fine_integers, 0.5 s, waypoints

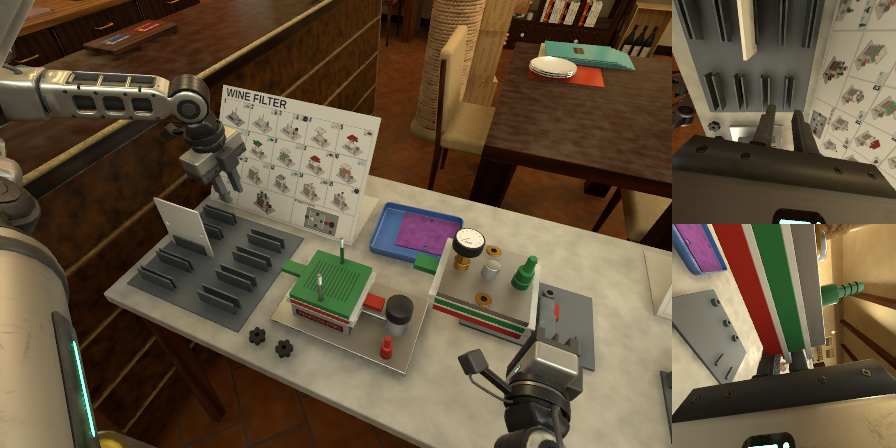R 602 -98 195, 86 51 0, 2 -2 100, 11. L 353 436 179, 13 1 -99, 92 36 13, 24. Base. Camera 192 -179 662, 40 59 -70, 82 -57 -1
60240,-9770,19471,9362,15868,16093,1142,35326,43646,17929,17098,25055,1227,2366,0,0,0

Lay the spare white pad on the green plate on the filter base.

60209,-9768,19589,9426,15853,16218,0,27271,47748,17183,15525,27277,62,2366,6,-4,-1
